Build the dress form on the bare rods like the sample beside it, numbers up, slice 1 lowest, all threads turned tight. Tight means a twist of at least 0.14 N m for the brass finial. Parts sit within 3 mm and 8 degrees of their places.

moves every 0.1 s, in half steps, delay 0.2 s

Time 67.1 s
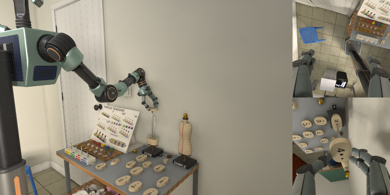C510 R506568561537590475570491571045t500468645i512533646m488528646e442537511 L313511593500600500587500450126t500575645i512426647m488426647e241439562

R498512498
R501510496
hold
hold
hold
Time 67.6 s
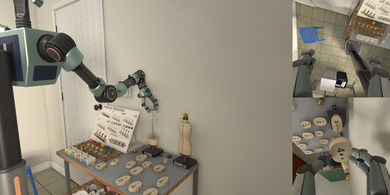C510 R506571561537590475570491571045t500468645i512533646m488528646e442538511 L313511593500600500587500450126t500575645i512426647m488426647e241439562

R498516498
R498536498
R498544498
R500540498
R500540498
R500544498
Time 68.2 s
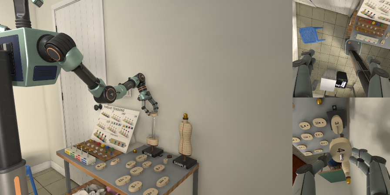C510 R506577561537590475570491571045t500468645i512533646m488528646e441539510 L313511593500600500587500450126t500575645i512426647m488426647e241439562

R498558498
R498572498
R500580498
R500582498
R498578498
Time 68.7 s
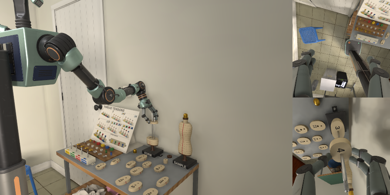C510 R506592561537590475570491571045t500468645i512533646m488528646e439540510 L313511593500600500587500450126t500575645i512426647m488426647e241439562

R498574498
R500562498502500502500
R500548498
R500528498
R498516498t500508498i500492499m500495499
